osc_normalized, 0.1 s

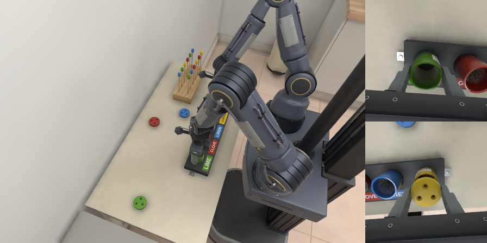R 360 -161 121, 0 0 -100, 0 -100 0, 53. L 361 109 74, 0 0 -100, 0 -100 0, 54. Base. Camera 252 635 1023, 19 -56 -80, -94 -35 2

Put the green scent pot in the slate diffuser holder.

[0.000, 0.000, 0.000, 0.000, 0.000, 0.000, 0.22, 0.000, 0.000, 0.000, 0.000, 0.000, 0.000, 0.12, 0.000, 0.000, 0.000]
